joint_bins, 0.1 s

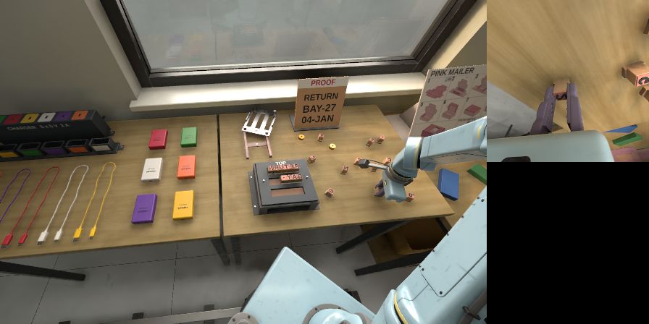R joints -4 36 5 113 -15 37 70, 529 61 25, 1 0 -100, 92 39 1, 18. Torso joints 502. Base. Camera -4 229 629, 45 35 -82, 62 -78 0

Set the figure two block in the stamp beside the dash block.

128 128 128 128 128 128 128 43 128 128 128 128
